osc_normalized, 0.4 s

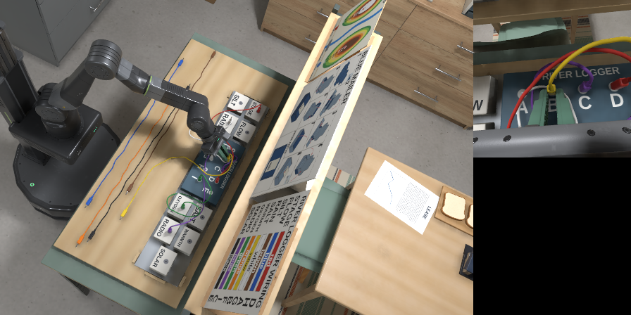R 752 90 76, 60 -1 -80, -1 -100 0, 11. Base. Camera 859 -644 1667, -4 43 -90, 90 41 16

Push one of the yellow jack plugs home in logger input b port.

[0.009, -0.002, 0.068, 0.000, 0.000, 0.000, 1.00, 0.000, 0.000, 0.000]
